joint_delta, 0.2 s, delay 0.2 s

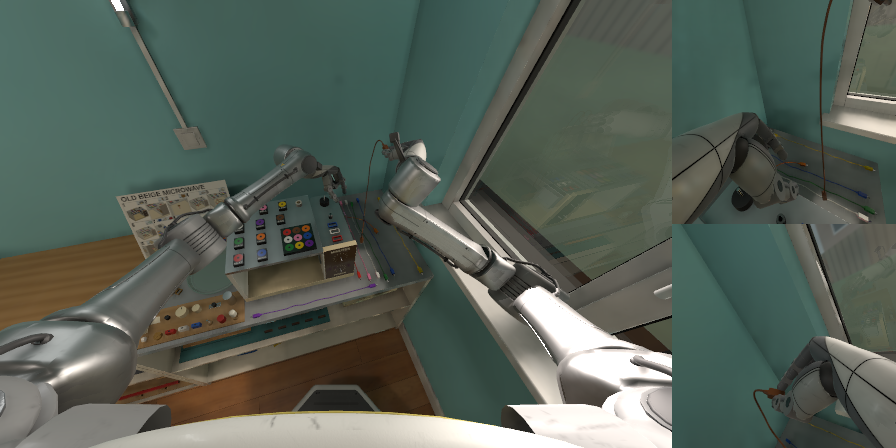R joints 37 32 -41 117 -14 -85 133, 716 -156 1289, 79 43 -44, 52 -85 9, 1, tips 16 37 134, 18 61 135, 7 49 68, -11 47 60. L joints 55 22 -42 72 68 -57 21, 753 -16 1091, -25 -42 -87, -87 50 1, 22, tips 14 -24 134, 17 -77 135, 7 -47 80, -11 -44 71. Torso joints 940. Base. Head 0 49. Camera 136 -1 1636, 66 0 -75, 0 -100 0

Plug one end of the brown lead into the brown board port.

R587507530573584434439499t499508498i501492497m500500500r500500500 L499499500499498504497499t500500500i499500500m500501500r500501500 B500500500 E499500
